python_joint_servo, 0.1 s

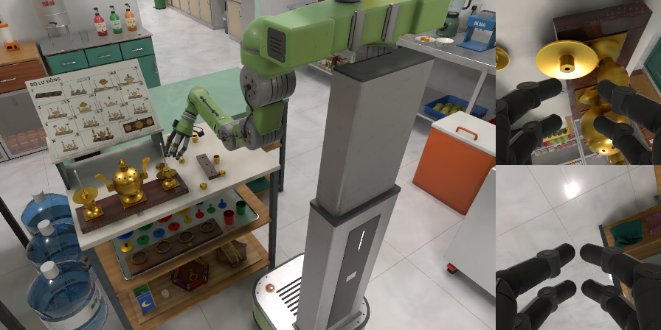R joints 44 -21 67 82 121 153 9, 388 -466 217, 22 -10 -97, 42 91 0, 3, tips 19 -10 146, 18 10 146, -18 10 147, -18 -10 147. L joints 1 12 34 54 85 138 108, 521 364 122, -19 64 -74, -96 4 29, 29, tips 18 23 146, 18 -22 147, -18 -23 147, -18 22 146. Torso joints 763. Base. Camera -589 659 901, 68 -40 -61, -52 -85 -3
right.servo_j([0.771, -0.368, 1.172, 1.432, 2.115, 2.666, 0.162])
right.gripper.move(0.003)
right.move_thumb(0.019, -0.010, 0.146)
right.move_index(0.018, 0.010, 0.146)
right.move_middle(-0.018, 0.010, 0.147)
right.move_ring(-0.018, -0.010, 0.147)
left.servo_j([0.011, 0.206, 0.596, 0.941, 1.478, 2.412, 1.879])
left.gripper.move(0.029)
left.move_thumb(0.018, 0.023, 0.146)
left.move_index(0.018, -0.022, 0.147)
left.move_middle(-0.018, -0.023, 0.147)
left.move_ring(-0.018, 0.022, 0.146)
torso.move(0.763)
base.move(0.000, 0.000, 0.000)

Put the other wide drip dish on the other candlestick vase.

right.servo_j([0.774, -0.374, 1.184, 1.430, 2.110, 2.673, 0.154])
right.gripper.move(0.004)
right.move_thumb(0.019, -0.010, 0.147)
right.move_middle(-0.018, 0.010, 0.146)
left.servo_j([0.036, 0.385, 0.490, 0.722, 1.537, 2.322, 2.091])
left.move_ring(-0.018, 0.023, 0.147)
torso.move(0.761)
